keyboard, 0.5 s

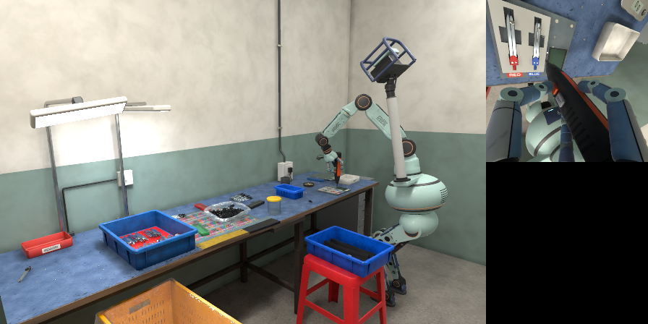R 643 460 2159, 49 84 22, 76 -54 36, 43, tips 0 -32 146, 25 13 147, -26 13 146. Base. Camera 622, 0 18 98, 100 3 0

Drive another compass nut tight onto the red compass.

> a37 f6 s52 x15
